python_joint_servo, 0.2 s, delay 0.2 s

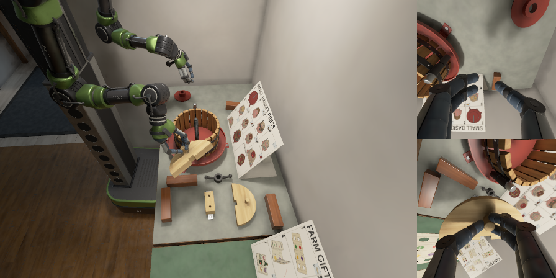R joints 9 -20 124 -31 -96 -52, 405 -329 266, 53 -7 -85, 60 74 32, 6, tips 0 -11 144, 12 12 146, -12 12 146. L joints -27 -23 120 -45 -88 -66, 395 166 242, 41 -7 -91, 18 98 0, 27, tips 0 23 145, 12 -22 146, -12 -22 146. Torso joints 816. Base. Camera 520 -830 950, -2 63 -78, 100 4 1
right.servo_j([0.162, -0.344, 2.157, -0.545, -1.670, -0.910])
right.gripper.move(0.006)
right.move_thumb(0.000, -0.011, 0.144)
right.move_index(0.012, 0.012, 0.146)
right.move_middle(-0.012, 0.012, 0.146)
left.servo_j([-0.479, -0.396, 2.097, -0.790, -1.544, -1.153])
left.gripper.move(0.027)
left.move_thumb(0.000, 0.023, 0.145)
left.move_index(0.012, -0.022, 0.146)
left.move_middle(-0.012, -0.022, 0.146)
torso.move(0.816)
base.move(0.000, 0.000, 0.000)

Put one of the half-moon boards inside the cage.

right.servo_j([0.059, -0.516, 2.311, -0.481, -1.416, -1.259])
right.gripper.move(0.000)
right.move_thumb(0.000, 0.018, 0.126)
right.move_index(0.012, -0.013, 0.133)
right.move_middle(-0.012, -0.015, 0.132)
